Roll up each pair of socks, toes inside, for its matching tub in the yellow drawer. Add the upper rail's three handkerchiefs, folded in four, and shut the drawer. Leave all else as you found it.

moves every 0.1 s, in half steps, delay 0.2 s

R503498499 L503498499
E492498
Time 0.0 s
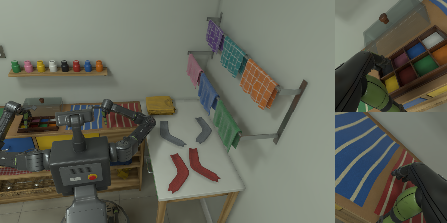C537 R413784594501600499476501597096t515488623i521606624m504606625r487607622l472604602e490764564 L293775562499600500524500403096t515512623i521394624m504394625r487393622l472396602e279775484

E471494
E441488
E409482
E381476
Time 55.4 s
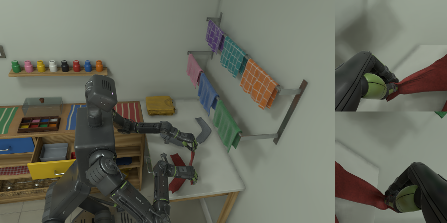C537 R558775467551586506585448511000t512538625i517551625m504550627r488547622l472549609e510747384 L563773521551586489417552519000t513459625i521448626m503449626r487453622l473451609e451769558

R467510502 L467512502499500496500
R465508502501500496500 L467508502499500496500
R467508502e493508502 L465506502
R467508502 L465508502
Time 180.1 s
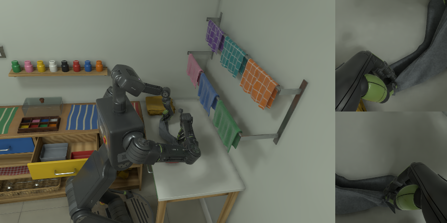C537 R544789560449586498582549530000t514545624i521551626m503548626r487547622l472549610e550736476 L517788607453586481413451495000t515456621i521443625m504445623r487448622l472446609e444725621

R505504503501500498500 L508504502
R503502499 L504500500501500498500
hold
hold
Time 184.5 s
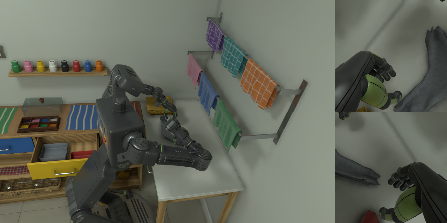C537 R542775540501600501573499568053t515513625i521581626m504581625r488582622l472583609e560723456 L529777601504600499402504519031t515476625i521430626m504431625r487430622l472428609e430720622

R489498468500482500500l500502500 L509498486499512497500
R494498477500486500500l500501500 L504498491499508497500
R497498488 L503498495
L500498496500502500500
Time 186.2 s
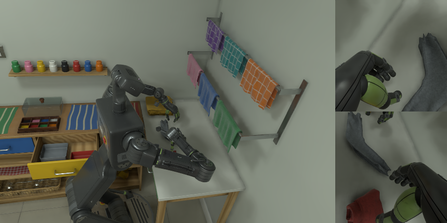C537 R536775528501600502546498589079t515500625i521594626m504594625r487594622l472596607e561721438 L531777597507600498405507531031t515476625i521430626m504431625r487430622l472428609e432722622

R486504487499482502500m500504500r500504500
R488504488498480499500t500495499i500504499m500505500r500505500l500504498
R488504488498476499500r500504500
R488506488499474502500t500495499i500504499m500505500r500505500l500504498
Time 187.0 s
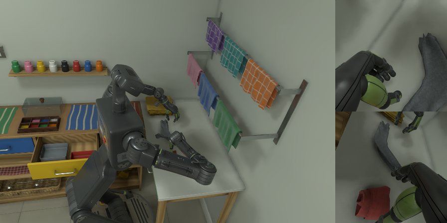C537 R531778523500600500514500599096t515489623i521604625m504605625r487606622l472603603e560717431 L531777597507600498405507531031t515476625i521430626m504431625r487430622l472428609e432722622

R496514494500468500500e503478504
R497516496500468500500
R498518499500470500500
R498522499500474500500
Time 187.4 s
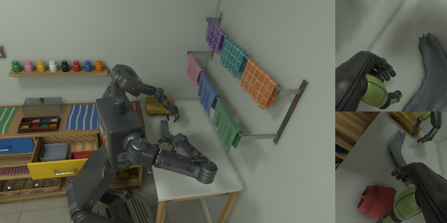C537 R530781523500600500489500599096t515487623i521606624m504606625r487607622l472604602e561713430 L531777597507600498405507531031t515476625i521430626m504431625r487430622l472428609e432722622

R499518497500480500500
R499512497500486500500
R501506498
R499502497500498500500
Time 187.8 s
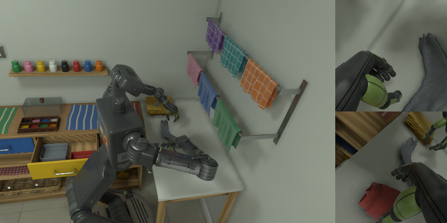C537 R530785523500600500472500596096t515488623i521606624m504606625r487607622l472604602e561711432 L531777597507600498405507531031t515476625i521430626m504431625r487430622l472428609e432722622

hold
hold
R500510496
R500524496
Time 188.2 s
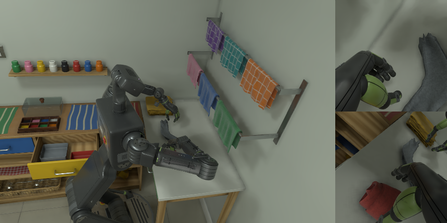C537 R530786523500600500470500595096t515488623i521606624m504606625r487607622l472604602e562711433 L531777597507600498405507531031t515476625i521430626m504431625r487430622l472428609e432722622

R498530495
R500528496
R500528496
R500526496
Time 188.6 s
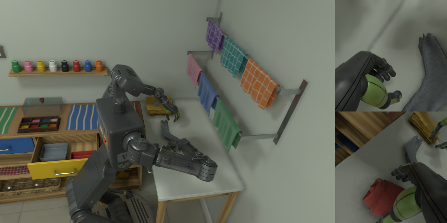C537 R530791522500600500470500595096t515488623i521606624m504606625r487607622l472604602e561714433 L531777597507600498405507531031t515476625i521430626m504431625r487430622l472428609e432722622

R498516495
hold
hold
hold
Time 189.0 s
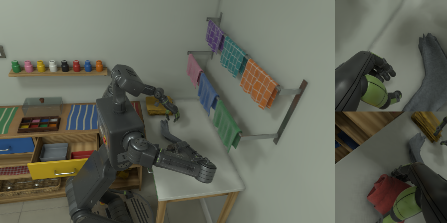C537 R530796522500600500470500595096t515488623i521606624m504606625r487607622l472604602e561717433 L531777597507600498405507531031t515476625i521430626m504431625r487430622l472428609e432722622

Rt500513502i500483502m500489500r500488500l500491505
hold
Rt500513501i500487501m500489500r500489500l500491504
Ri500490500m500488500r500489500l501491503
Ri500490500m500488500r500489500l501491502
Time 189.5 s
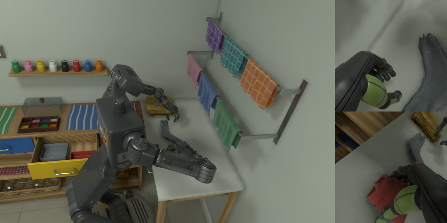C537 R530796522500600500470500595080t515498625i521590626m504596625r487596622l472596607e561717433 L531777597507600498405507531031t515476625i521430626m504431625r487430622l472428609e432722622

Ri500491499m500488499r500489500l500484501
Rt500502498i500489500m500488500r500488500l500487500
Rt500508499i500488500m500488500r500488500l500489500
Rt500510500i500493500m500488500r500488500
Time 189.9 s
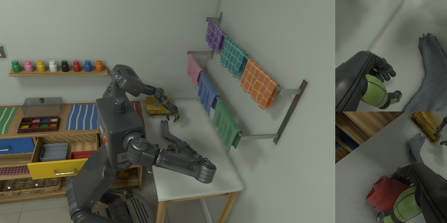C537 R530796522500600500470500595061t515504625i521579625m504581625r487583622l473580609e561717433 L531777597507600498405507531031t515476625i521430626m504431625r487430622l472428609e432722622

Rt500512500i500494500m500495500r500494500l500495500
Rt500512500m500496500r500495500
Rt500512500
Rt500502499i500496499r500491500l500492500
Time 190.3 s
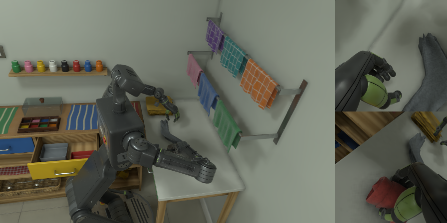C537 R530796522500600500470500595039t515515625i521569626m504569625r487570622l473571609e561717433 L531777597507600498405507531031t515476625i521430626m504431625r487430622l472428609e432722622

Rt500504499i500493499m500495500r500491500l500490500
Rt500504499i500493499m500495499r500492499
Rl500496500
Rt500504500i500497500m500498500r500497500l500498500
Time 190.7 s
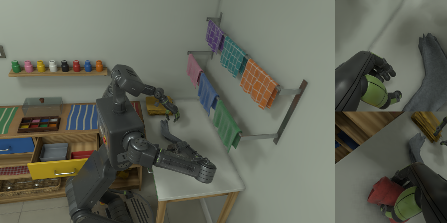C537 R530796522500600500470500595027t515522624i521563625m504565625r487561622l472563609e561717433 L531777597507600498405507531031t515476625i521430626m504431625r487430622l472428609e432722622

Rm500498500r500497500l500498500
Rt500502500l500498500
Ri500497500m500497500r500497500l500497500
Rr500497500
Rl500498500
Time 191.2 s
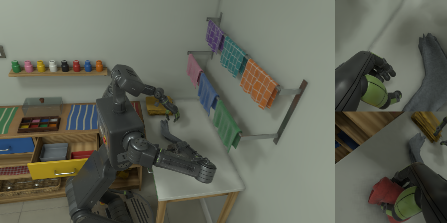C537 R530796522500600500470500595022t515525624i521560625m504562625r487557622l472559609e561717433 L531777597507600498405507531031t515476625i521430626m504431625r487430622l472428609e432722622

R498496499m500498500r500497500l500498500
R500490500i499498500
R501480498
R499472497500498500500l500499500
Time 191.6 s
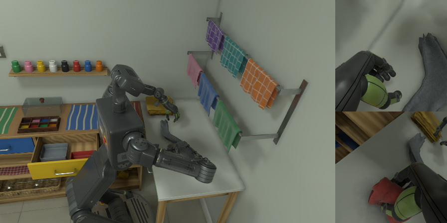C537 R530796522500600500470500595020t515524624i521559626m504560625r487554622l472556609e561717433 L531777597507600498405507531031t515476625i521430626m504431625r487430622l472428609e432722622

R499468497t500503500i500498499m500498500r501498499
R501468498l500499500
R498472499i500498500
R498480499i500497500m500498500r500498500l501498500
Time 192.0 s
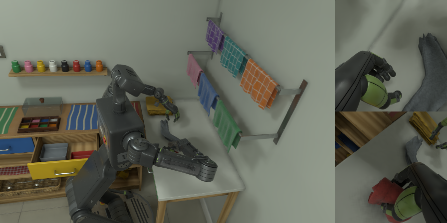C537 R530790522500600500469500595019t515525624i521557626m504559626r487553622l472555609e561714433 L531777597507600498405507531031t515476625i521430626m504431625r487430622l472428609e432722622

R501486498t500503500e502486501
Rt500504499i500497499r500497500l500498500e501492503
Ri500497499m500498499
Rt500505499l500499500
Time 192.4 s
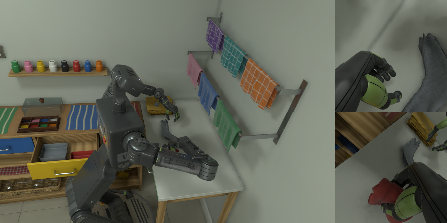C537 R531786522500600500469500595017t515525625i521556626m504558626r488552622l473553609e561711432 L531777597507600498405507531031t515476625i521430626m504431625r487430622l472428609e432722622

hold
Rt500504500
hold
R502496492500504500500 L500498496
R509492482502510501500m500498500 L503498488501502503500
R518486469502516501500l500499500 L510500476503506504500t500499500i500501500r500501500
R527482453502524501500i500497500r500498499 L515502465503508504500
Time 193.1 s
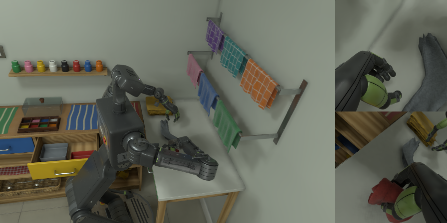C537 R531786521500600500470500595016t515525625i521556626m504557625r488550622l472551609e561711432 L531777597507600498405507531031t515476625i521430626m504431625r487430622l472428609e432722622

R533480445504528500500t500505499 L517504457502508505500e537506498
R534482443504530500500m500498499 L519506452502510505500
R537486442504528500500i500496499r500498500l500499500 L521508448503510504500
R537492442503528499500 L523510444501510503500
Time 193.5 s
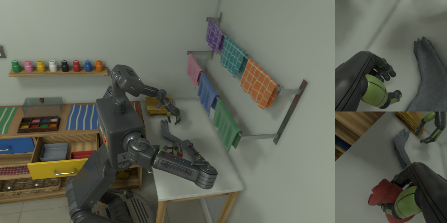C537 R536783513500600502486498599016t514525625i521555626m504556626r487550622l472551609e558710418 L534778591504600499407504536029t515475625i521431626m504431625r487431622l472428609e438724622

R536496444502526501500 L524510443501512503500
R535498446504526502500 L524512441501512503500
R533498447504524500500 L524514438501512503500
R531500451504522497500 L524516438501510503500
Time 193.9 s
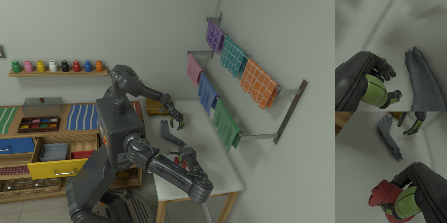C537 R545781501500600504507496600015t514526625i522554626m504556626r487549622l472550609e550710403 L539781579501600500410501544029t515475625i521431626m504431625r487431622l472428609e448727620

R528500456503520499500 L524514441502510501500
R526498461503518499500 L520514445502510501500
R519498469501514498500 L517512457500508500500
R513498478501508498500 L511510468e526504488
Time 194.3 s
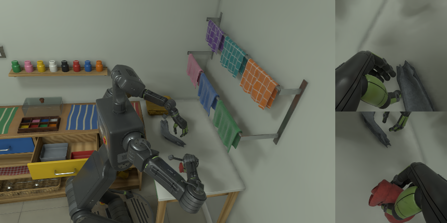C537 R552781490501600507524493597014t514526625i522554626m504556626r487549622l472550609e541710392 L545784566499600501414498551029t515475625i521431626m504431625r487431622l472428609e459732615

R507498486500506500500 L506506478500502500500e520500492
L503500490500502500500
hold
hold
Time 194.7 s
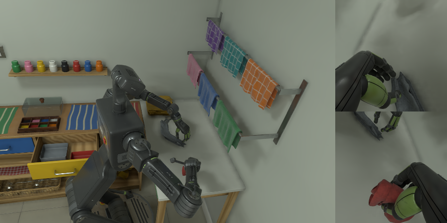C537 R556781485502600508532492594014t514526625i522554626m504556626r487549622l472550609e537709387 L548787558498600501416498554029t515475625i521431626m504431625r487431622l472428609e465733612

hold
hold
R496498503 L496500503
R496498505 L496500505
hold
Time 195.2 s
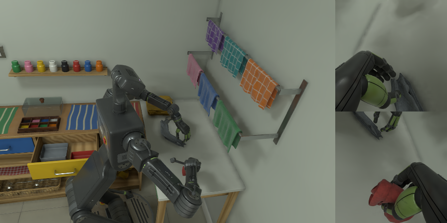C537 R556781485502600508532492594014t514526625i522554626m504556626r487549622l472550609e537709387 L548787558498600501416498555029t515475625i521431626m504431625r487431622l472428609e466733612

hold
hold
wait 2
L499512502501500498500
L500526500499500497500
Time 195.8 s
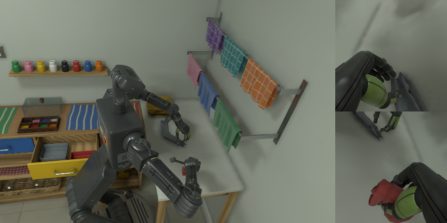C537 R555781485502600508532492594014t514526625i522554626m504556626r487549622l472550609e537709388 L548787559498600501416498555029t515475625i521431626m504431625r487431622l472428609e465733612

L499534497499500497500
L498530499499500497500
L498518499
hold
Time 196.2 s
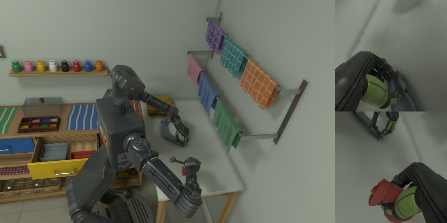C537 R555781485502600508532492594014t514526625i522554626m504556626r487549622l472550609e537709388 L548793559499600501416499555029t515475625i521431626m504431625r487431622l472428609e465736611

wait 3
L497498501
L497500501
L497502501
hold
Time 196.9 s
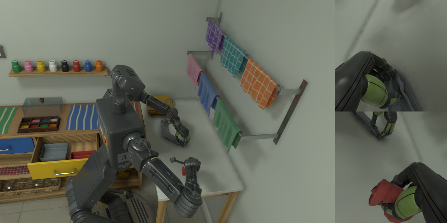C537 R555781485502600508532492594014t514526625i522554626m504556626r487549622l472550609e537709388 L548795559500600500416500555029t515475625i521431626m504431625r487431622l472428609e464737611

L498502499
L498504499
hold
L497504501
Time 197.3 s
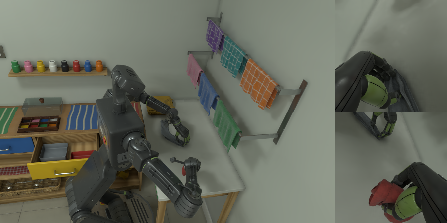C537 R555781485502600508532492594014t514526625i522554626m504556626r487549622l472550609e537709388 L548795558500600500416500555029t515475625i521431626m504431625r487431622l472428609e464737611

hold
L497502501
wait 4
Lt500494500i500507500m500505500r500505500l500505500
hold
Li500507500m500506500r500505500l500505500
Lt500494500i500507500m500506500r500505500l500506500
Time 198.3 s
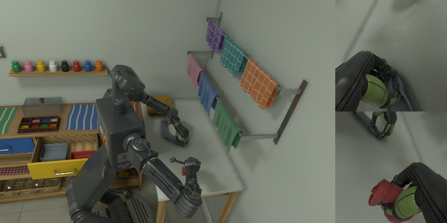C537 R555781485502600508532492594014t514526625i522554626m504556626r487549622l472550609e537709388 L548795558500600501416500555025t515474625i521435626m504433626r487433622l472431609e465737611

Li500507500m500506500r500505500l500506500
Lt500494499i500508499m500506499r500505500l500506500
Lt500493499i500508499m500506499r500505500l500506500
L497502501i500507499m500505500r500505500l500506500
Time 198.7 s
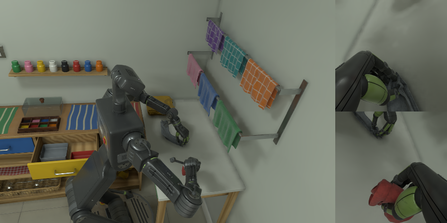C537 R555781485502600508532492594014t514526625i522554626m504556626r487549622l472550609e537709388 L548795559500600501416500555012t515469625i521443626m504441626r487440622l472438609e465737611

Lt500495500i500506499m500505500r500505500l500506500
Lt500499500i500506499m500505500r500505500l500506500
Lm500506499r500505500l501506500
Lm501506499r500506500
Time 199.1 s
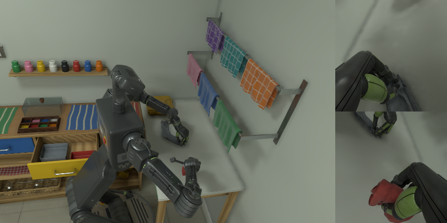C537 R555781485502600508532492594014t514526625i522554626m504556626r487549622l472550609e537709388 L548795559500600500416500555004t515466625i521449626m504446626r487446622l472446610e465737611

Lt501492498i499502499m501502499
Lt502484495i499506498m501503498
Lt502476492i499510496m500505497
Lt503475491i499512495
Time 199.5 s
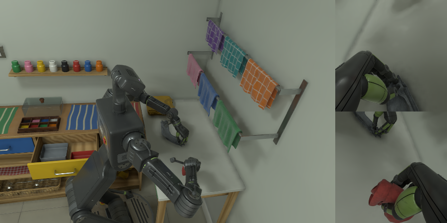C537 R555781485502600508532492594014t514526625i522554626m504556626r487549622l472550609e537709388 L548795558500600500416500555002t515467625i521450625m504448626r487452622l473451610e465737611

Lm500507497
Li498513495
Lt502476491
Li497514494m501506497
Lt502476491m501507497
Li496514494
L496498500
L496494500499500497500
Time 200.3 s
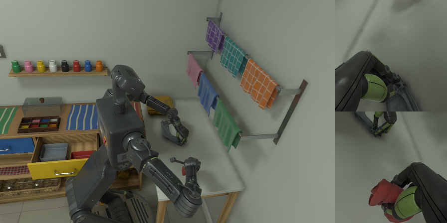C537 R555781485502600508532492594014t514526625i522554626m504556626r487549622l472550609e537709388 L548795559500600500416500555000t515463625i523449626m503450626r487453622l473451610e464737611

L495486502497502496500
L494476504495502493500
L492470507493500488500
L487474509490500484500
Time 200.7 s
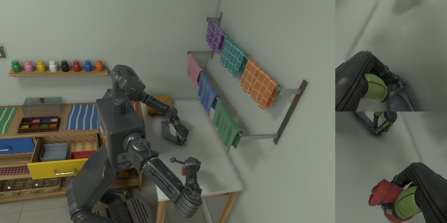C537 R555781485502600508532492594014t514526625i522554626m504556626r487549622l472550609e537709388 L548793559502600499417502556000t515462625i522449626m503450626r487453622l473451610e463737611

L485482508488500483500
L487486509488500483500
L488490507489500486500
L491494505492500489500
